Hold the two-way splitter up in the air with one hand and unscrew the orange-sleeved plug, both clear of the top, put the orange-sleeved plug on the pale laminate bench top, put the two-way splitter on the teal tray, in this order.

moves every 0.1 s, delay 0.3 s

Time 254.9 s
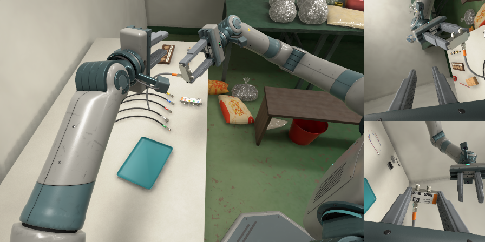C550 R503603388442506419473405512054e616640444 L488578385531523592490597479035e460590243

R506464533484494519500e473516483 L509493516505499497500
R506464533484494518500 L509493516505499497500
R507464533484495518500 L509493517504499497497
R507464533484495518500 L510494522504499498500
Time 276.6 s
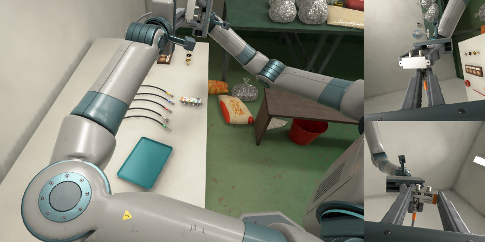C550 R507572417469453418514412545054e594642434 L500576420529524593493597477010e464575276

R500499495526500492500 L501500498475500508500
R500500495525500492500 L501500498475500508500
R500500496525500492500 L501499499475500508500
R500500496525500492500 L501499499475500508500
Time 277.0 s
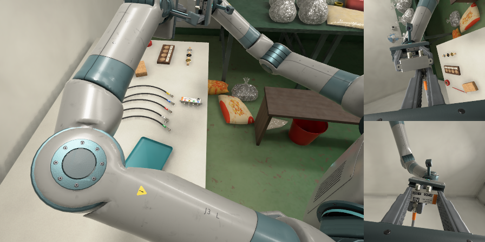C550 R507572416467480408506402519054e594625439 L500577420526551582485586451010e470564283

R500500496525500492500 L501499499475500508500
R500501495525500492500 L500499498476500508500
R500501495525500492500 L500499498476500509500
R500501495525500492500 L499499498476499509500
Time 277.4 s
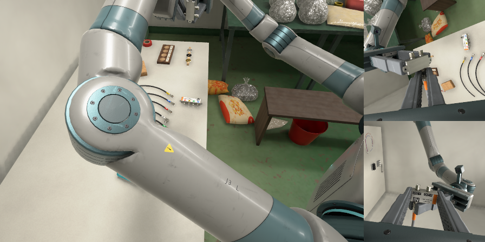C550 R506572415466511407497401490054e593608440 L500577420521575563478566429010e481554296

R500501495523500493500 L499499498477499508500
R500501496516500495500 L499499498484499506500
hold
hold
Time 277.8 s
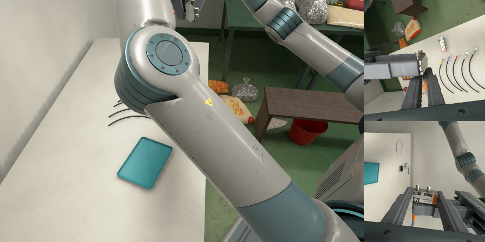C550 R506573415468540414488408462054e591592438 L500577420513591539473541413010e496548314

hold
hold
hold
R502498498492500502500 L502498499508500498510e484500483
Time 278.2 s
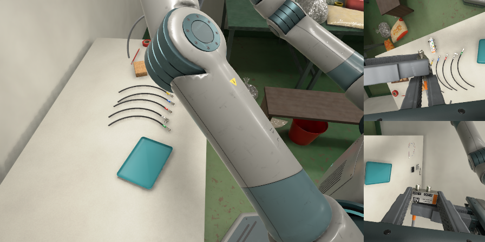C550 R506573414469546417486412455054e590589437 L500578420510594533472534410010e502547319

R502498499484500505500 L503498499516500496500
R501498499478500507500 L502499498522500493500
R500497500476499508500 L501499497525500492500
R501497501475499508500 L501498498525500491500
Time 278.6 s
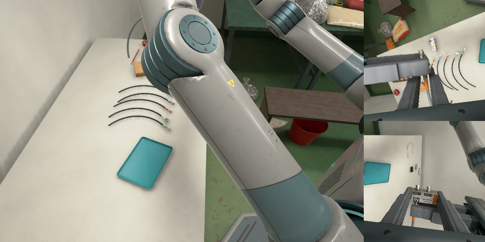C550 R506573415468540414488409461054e591592438 L500577420511591539473540413020e497546314

R502497502475500508500e506546503 L502498498525501491500
R503497502475500508500 L503498499525501491500
R503497502475500508500 L502498499526501491500
R503498502474500508500 L502498498526500492500e468536464
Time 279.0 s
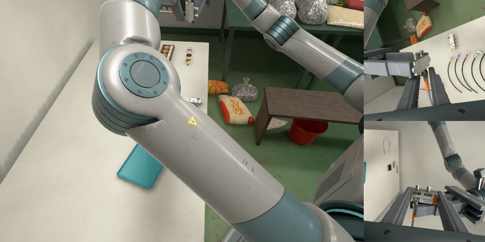C550 R506573415466516407495401484054e592603440 L500577420518578560477562425020e485550301

R502499502474500508500 L501498498525500492500
R502499502475500508500 L501497498525500492500e476536471
R502499502475499508500 L501497499525501492500
R502499502475499508500 L501498499525501491500
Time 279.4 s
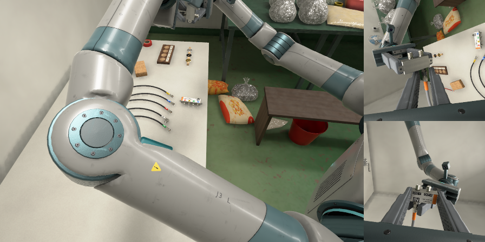C550 R507572416466482408505402517054e595624440 L500577420524553581484585449020e471562284

R502500502476500508500 L501498498524501492500
R502500502483500506500 L501498498517500494500
R502499501492500503500 L502498498508500497479
R502498498505500499500 L503498499496500501500
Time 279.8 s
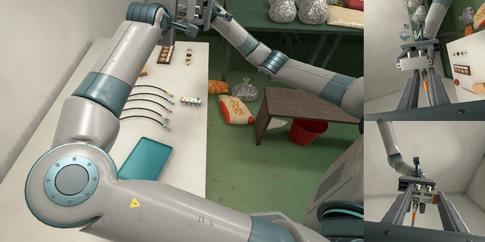C550 R507572417469455417514411543054e594641435 L500577421529526592492597475020e464574276

R502498497515500495500 L503500499486500505500e508484513
R501498496522500493500 L503500499479500507500
R500498495524500492500 L502500499476500508500
R500498495525500492500 L502500499475501508500
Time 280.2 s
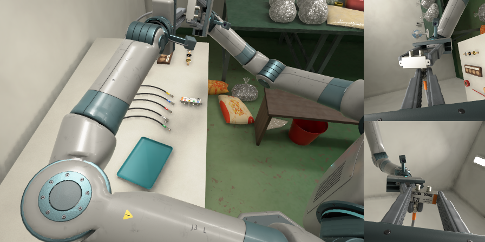C550 R507572417469453417514412545054e594642434 L500576420529524593493597477010e464575275

R500499495526500492500 L502500498474501508500
R500499495526500492500 L502500498474500508500e528465537
R500499495526500492500 L502499498475500508500
R500500495525500492500 L502499498475500508500
